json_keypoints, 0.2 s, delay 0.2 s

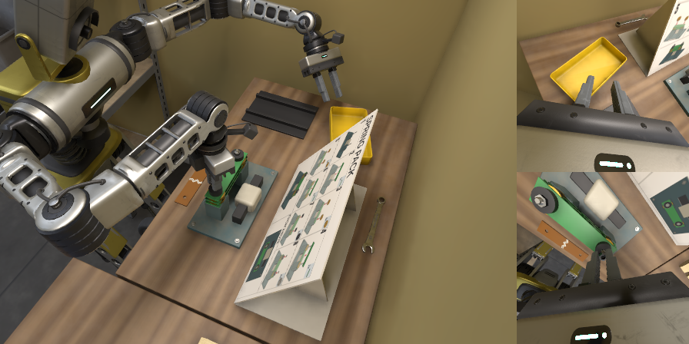R 417 -53 133, 0 0 -100, 81 -58 0, 12. L 584 361 116, 57 -48 -67, -65 -76 0, 32. Base. Camera 686 -518 823, -21 59 -78, 93 36 2
{"right": {"points": [417.2, -52.8, 253.4, 404.1, -43.9, 133.4, 430.3, -62.7, 133.5]}, "left": {"points": [515.8, 419.2, 195.8, 566.9, 341.3, 115.8, 600.7, 381.2, 115.7]}, "base": [0.0, 0.0, 0.000]}

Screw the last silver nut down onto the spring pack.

{"right": {"points": [420.0, -52.4, 252.5, 411.6, -47.1, 132.5, 427.9, -58.7, 132.5]}, "left": {"points": [515.7, 419.0, 195.8, 566.9, 341.2, 115.8, 600.6, 381.0, 115.6]}}
